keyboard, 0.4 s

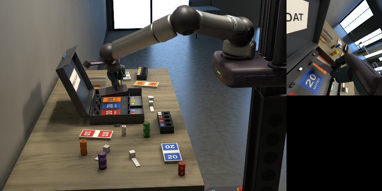R -128 594 1589, 17 98 10, -7 -9 99, 0, tips 15 42 124, 24 54 125, 7 53 125, -10 42 56, -22 42 51. Base. Camera 671, -1 37 93, 100 1 0

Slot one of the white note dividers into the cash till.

> d1 f15 w1
